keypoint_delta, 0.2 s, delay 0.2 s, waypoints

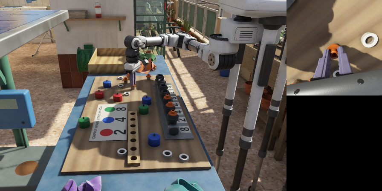R -57 497 1231, 0 100 0, -38 0 -93, 16. Base. Camera 548, 0 42 91, 100 0 0

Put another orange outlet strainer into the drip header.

R509477488497500497502500508 B499500500
